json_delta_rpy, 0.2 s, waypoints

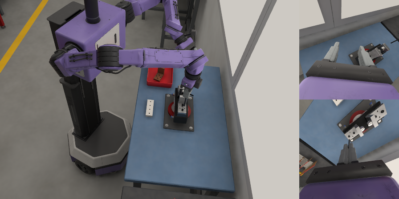R 586 -43 1099, 0 0 -100, 5 100 0, 4. L 533 204 1085, 80 -18 -58, -21 -98 0, 60. Base. Camera 761 -841 1980, -26 59 -76, 87 48 7

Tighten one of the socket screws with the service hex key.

{"right": {"position": {"x": -0.5, "y": 1.4, "z": -0.1}, "rotation": {"roll": 0.0, "pitch": 0.0, "yaw": 35.0}, "grip": 0.00}, "left": {"position": {"x": -0.3, "y": 0.1, "z": -0.1}}}
